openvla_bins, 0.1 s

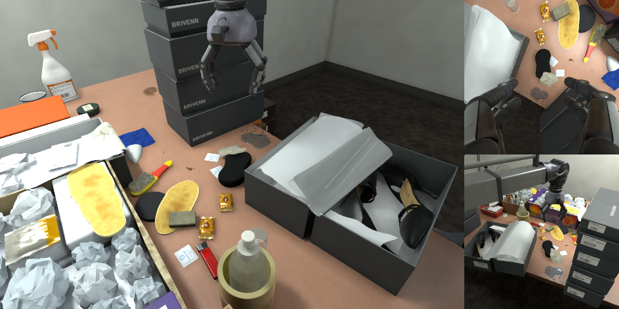R 5 -152 594, 5 79 61, -96 -13 24, 74, tips 18 -45 147, 18 45 146, -18 45 146, -18 -45 146. Camera 494, -4 -79 -61

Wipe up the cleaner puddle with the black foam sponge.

128 135 133 128 128 128 150 128 128 128 128 128 128 128 128 128 128 128 128
